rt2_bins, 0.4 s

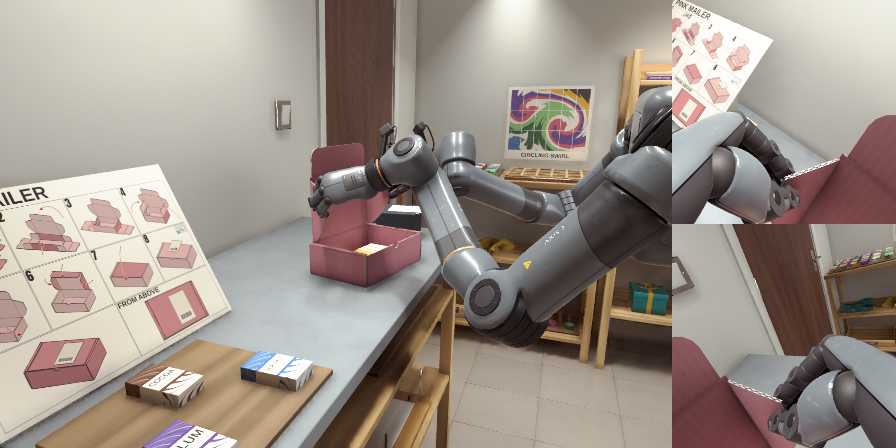R 635 -220 1032, 80 19 -57, 24 -97 0, 0, tips 17 38 124, 24 54 126, 6 54 124, -13 48 121. L 679 21 1033, 66 -48 -57, -58 -81 0, 0, tips 17 -38 123, 24 -54 125, 6 -54 125, -13 -48 121. Base. Camera 173 938 1240, 45 -86 -24, -89 -46 -1

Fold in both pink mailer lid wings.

0 126 141 128 127 128 135 253 128 124 128 128 131 128 128 129 128 128 130 128 121 117 128 128 128 122 250 128 132 128 128 125 129 128 126 128 128 126 128 128 128 128
